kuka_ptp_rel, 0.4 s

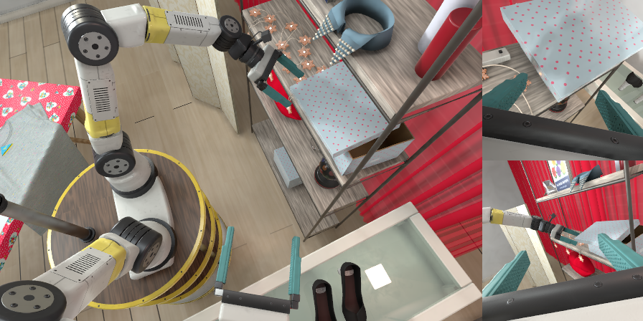R joints -41 -17 -86 104 59 98 75, 408 -318 689, 50 87 -7, 86 -50 -7, 110. L joints 3 15 -6 105 62 41 82, 689 103 495, 58 -58 -57, -70 -71 0, 110. Camera 378 -401 1240, 9 41 -91, 93 -36 -8

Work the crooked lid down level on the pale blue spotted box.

L: PTP_REL {A1 -1.43, A2 2.32, A3 0.48, A4 -2.93, A5 -0.77, A6 -0.73, A7 1.98}
